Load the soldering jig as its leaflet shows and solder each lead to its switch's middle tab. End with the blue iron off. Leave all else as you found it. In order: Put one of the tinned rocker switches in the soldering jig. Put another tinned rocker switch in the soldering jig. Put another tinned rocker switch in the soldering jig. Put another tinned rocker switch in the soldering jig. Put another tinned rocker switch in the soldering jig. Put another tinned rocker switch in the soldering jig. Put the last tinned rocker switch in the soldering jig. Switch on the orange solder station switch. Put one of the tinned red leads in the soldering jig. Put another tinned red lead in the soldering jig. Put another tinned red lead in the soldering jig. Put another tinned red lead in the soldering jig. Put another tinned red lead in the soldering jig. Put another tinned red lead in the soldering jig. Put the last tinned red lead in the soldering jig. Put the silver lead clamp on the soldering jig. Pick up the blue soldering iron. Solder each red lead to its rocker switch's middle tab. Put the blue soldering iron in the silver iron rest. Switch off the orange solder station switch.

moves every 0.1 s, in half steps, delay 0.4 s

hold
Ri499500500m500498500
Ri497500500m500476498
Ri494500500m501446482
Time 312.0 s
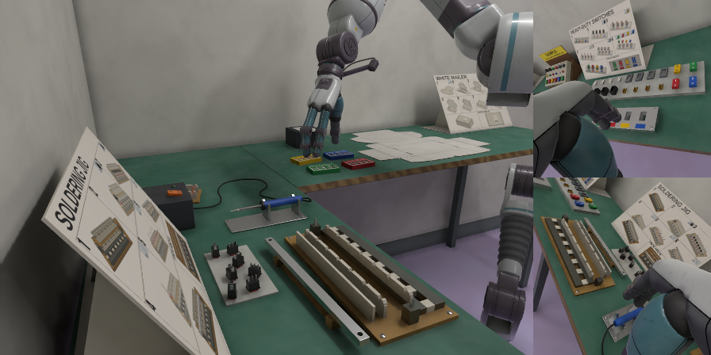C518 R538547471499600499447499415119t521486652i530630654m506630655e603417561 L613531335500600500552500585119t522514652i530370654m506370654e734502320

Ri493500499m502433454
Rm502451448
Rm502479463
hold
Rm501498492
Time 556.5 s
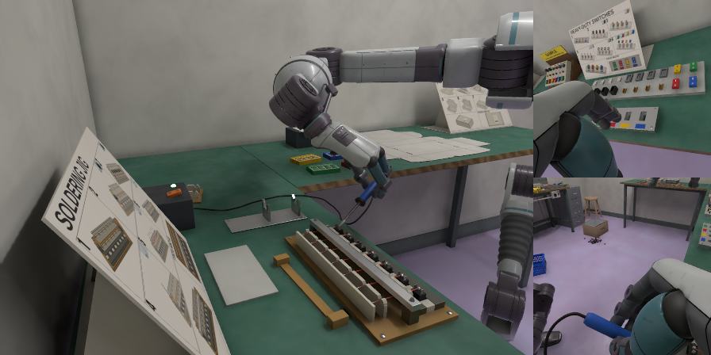C518 R559563438541587529555502417011t521541652i533572655m509574654e549504548 L613531335500600500552500585119t522514652i530370654m506370654e733502320

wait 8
R498500502
hold
hold
hold
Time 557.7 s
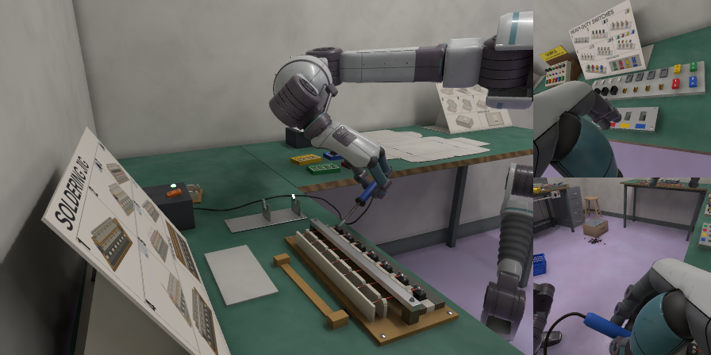C518 R559563438541587529555502417011t521541652i533572655m509574654e549504548 L613531335500600500552500585119t522514652i530370654m506370654e733502320

hold
R502500498
hold
R503500495
R503498495
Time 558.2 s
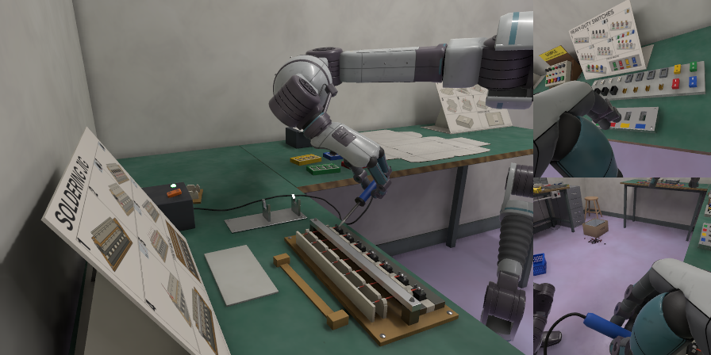C518 R559563438541587529555502417011t521541652i533572655m509574654e549504548 L613531335500600500552500585119t522514652i530370654m506370654e733502320

R503498495
R503496495
R506490499
R508484500
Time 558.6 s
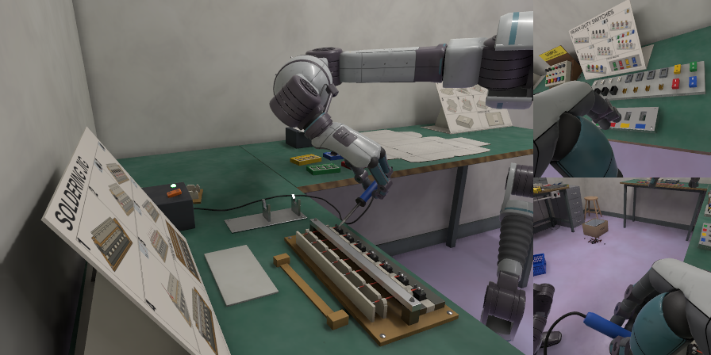C518 R559563437541587529555502417011t522541652i533572655m509574654e549504548 L613531335500600500552500585119t522514652i530370654m506370654e733502320

R509482494
R511486485
R512492479
R511498477
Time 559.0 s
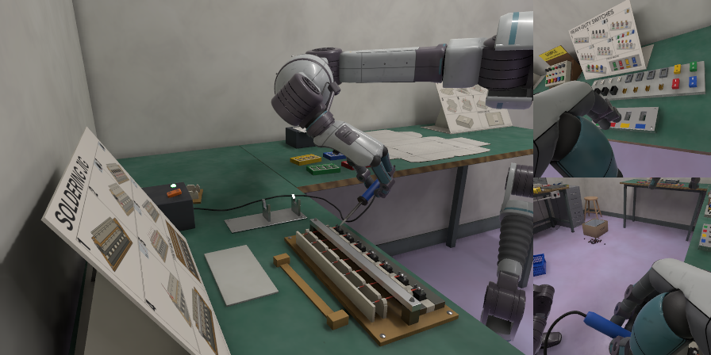C518 R560561437541587529555502417011t522541652i533572655m509574654e548504548 L613531335500600500552500585119t522514652i530370654m506370654e733502320

R511500475
R511502475
R509502476
R509500476
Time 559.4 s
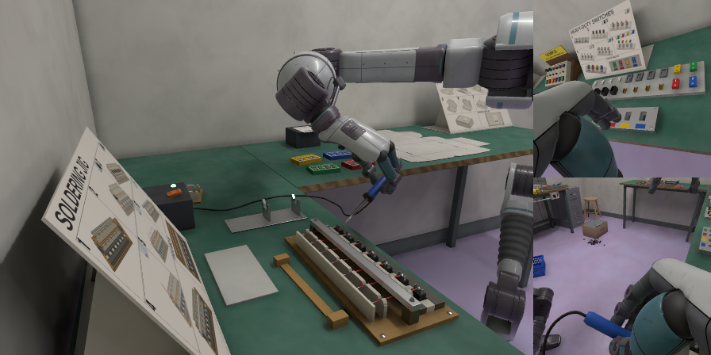C518 R563559433541587529555502417011t522541652i533572655m509574654e548504546 L613531335500600500552500585119t522514652i530370654m506370654e733502320

R509500476
R509502476
R511502475
R511500475
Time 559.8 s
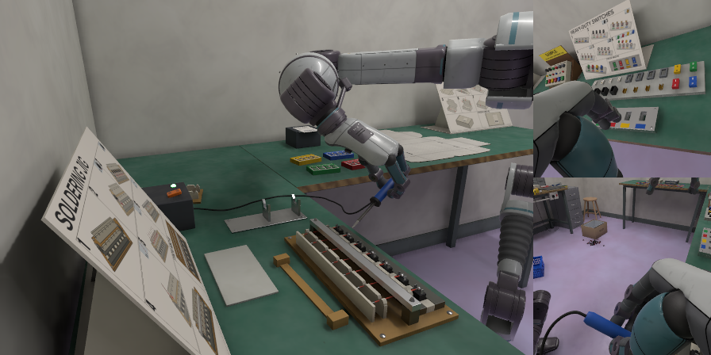C518 R565559428541587529555502417011t522541652i533572655m509574654e546505542 L613531335500600500552500585119t522514652i530370654m506370654e733502320

R509500476e491496479
R508500480t505530488
R504500489
hold
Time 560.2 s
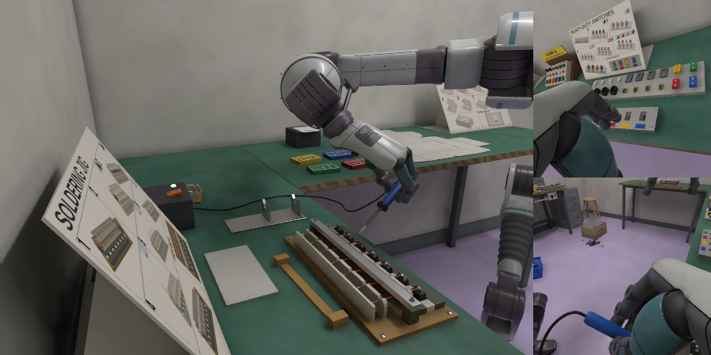C518 R567559422541587529555502417011t522541652i533572655m509574654e544507536 L613531335500600500552500585119t522514652i530370654m506370654e733502320

R500500500
hold
R500500498
R502500491500510500500
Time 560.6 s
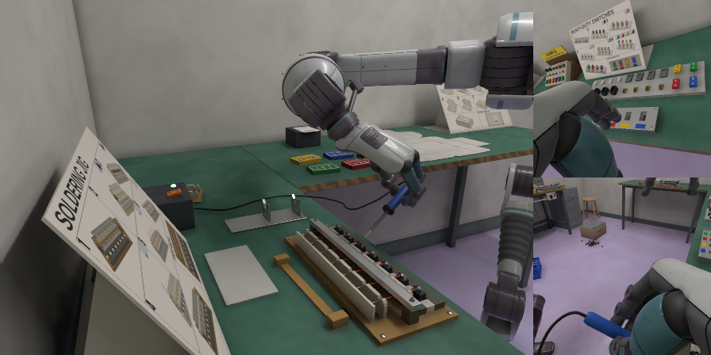C518 R568560419541587529555502417011t522541652i533572655m509574654e543506534 L613531335500600500552500585119t522514652i530370654m506370654e733502320

R505502485500518500500
R506504482500522500500
R507506484500522500500
R502508489500514500500
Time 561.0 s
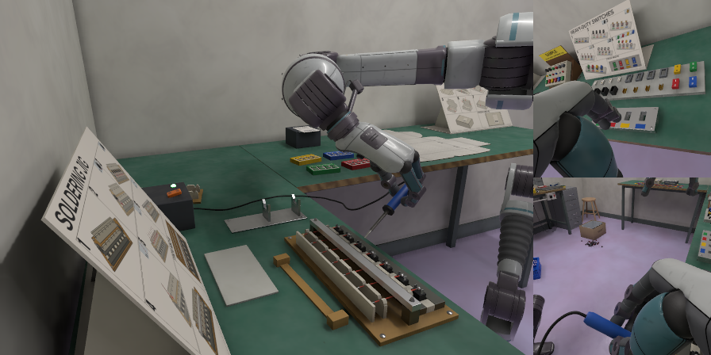C518 R568560419541587529554502416011t522541652i533572655m509574654e543506534 L613531335500600500552500585119t522514652i530370654m506370654e733502320

R496510493
R493512495
R493510497
hold
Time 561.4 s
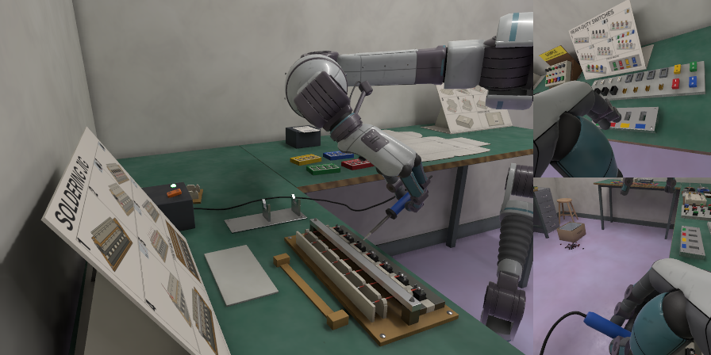C518 R570561415545587522541502409011t522541652i533572655m509574654e543506536 L613530335500600500552500585119t522514652i530370654m506370654e733502320

R498500500
R499500504
R499500506
R499500506
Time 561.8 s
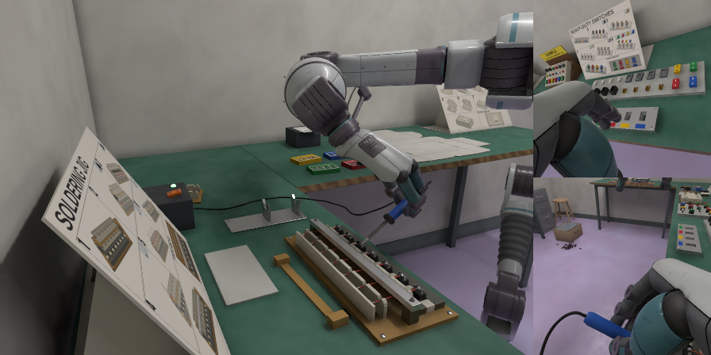C518 R568563414545586522540502409011t522541652i533572655m509574654e543507536 L613531335500600500552500585119t522514652i530370654m506370654e733502320

R497500505
hold
hold
hold
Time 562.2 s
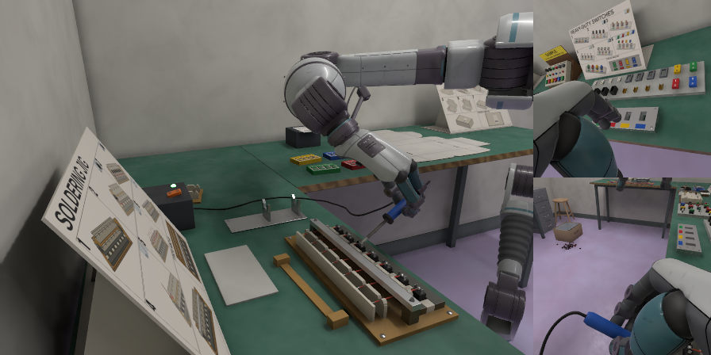C518 R568563415545587522540502409011t522541652i533572655m509574654e544507536 L613531335500600500552500585119t522514652i530370654m506370654e733502320

hold
hold
hold
hold
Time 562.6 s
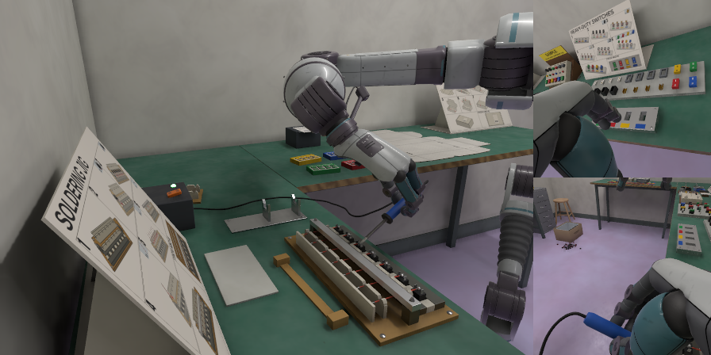C518 R568563415545587522540502409011t521541652i533572655m509574654e544507537 L613531335500600500552500585119t522514652i530370654m506370654e733502320

hold
hold
hold
hold
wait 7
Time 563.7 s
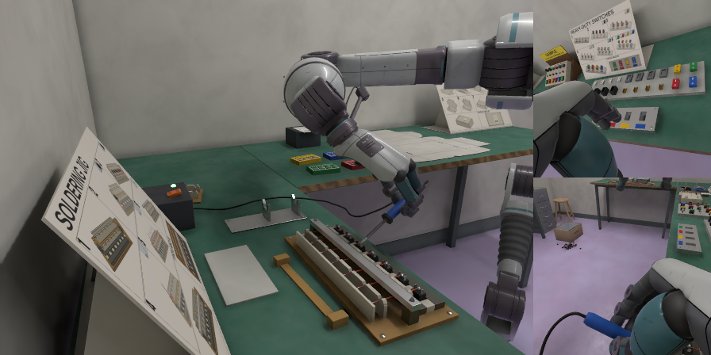C518 R568563415545587522541502409011t521541652i533572655m509574654e544507537 L613531335500600500552500585119t522514652i530370654m506370654e733502320

R500498502
hold
hold
hold
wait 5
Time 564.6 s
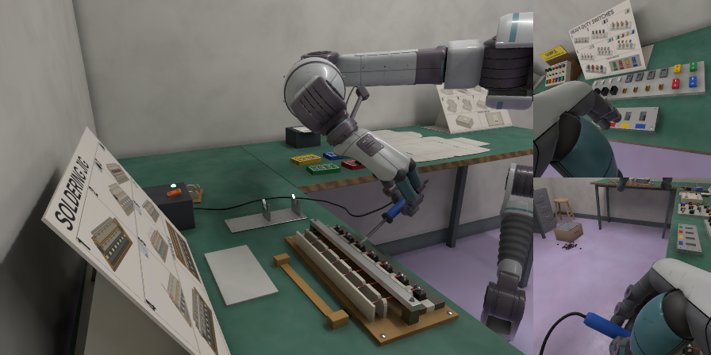C518 R568563416545587522541502409011t521541652i533572655m509574654e544507537 L613531335500600500552500585119t522514652i530370654m506370654e733502320

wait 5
R498500502
hold
hold
R500500500
hold
hold
R500500500500502500500
hold
